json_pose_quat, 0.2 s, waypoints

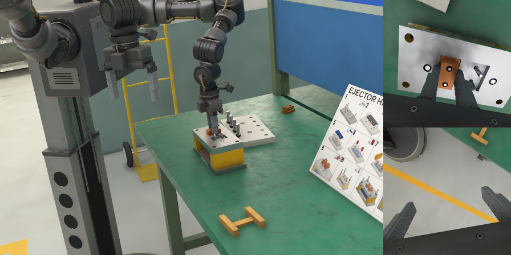R 411 -390 1221, 0 0 -100, 99 -13 0, 110. L 414 108 925, 0 0 -100, 64 -76 0, 25. Base. Camera 1012 -1415 1568, -38 85 -36, 92 36 -11
{"right": {"position": [0.411, -0.390, 1.221], "rotation": [0.001, -0.751, -0.660, -0.002], "gripper": 0.110}, "left": {"position": [0.414, 0.108, 0.925], "rotation": [0.000, -0.939, -0.343, -0.002], "gripper": 0.025}, "base": [0.000, 0.000, 0.000]}

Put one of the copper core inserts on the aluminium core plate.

{"left": {"rotation": [0.000, -0.939, -0.343, -0.003], "gripper": 0.035}}
